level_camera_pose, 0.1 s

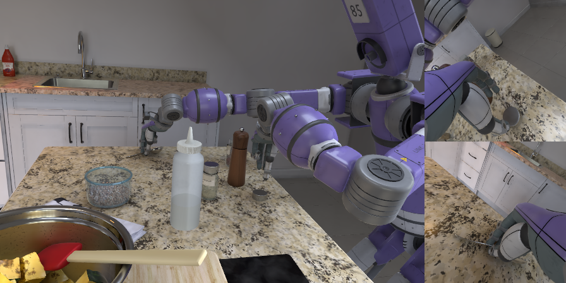R -206 423 1156, -15 99 -3, -51 -5 86, 0, tips 14 42 124, 24 53 126, 6 54 125, -10 41 59. L 173 351 882, -1 100 1, 0 1 -100, 54, tips 15 -12 124, 24 -81 126, 6 -82 125, -10 -40 66. Camera 1353, 2 30 95, 100 -8 0
R448606539485599497449495586000t500500500i500500500m500500500r500500500 L543588471499600501500501400054t500500500i500500500m500500500r500500500

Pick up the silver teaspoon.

R449605539485599497449495586000t502515494i498490496m499493496r500501499 L543588471499600501500500400054t500501500
